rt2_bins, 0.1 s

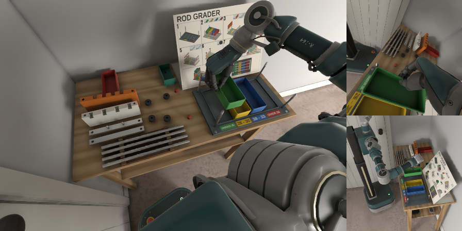R 345 -374 146, -15 -5 -99, 33 94 -9, 0, tips 15 40 125, 24 52 126, 7 54 125, -10 43 56, -22 42 51. Base. Head -32 59. Camera 109 -42 562, 44 -27 -85, -53 -85 0

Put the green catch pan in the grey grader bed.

0 128 127 118 128 128 128 255 128 128 128 128 128 128 128 128 128 128 128 128 128 128 128 128 128 128 128 128
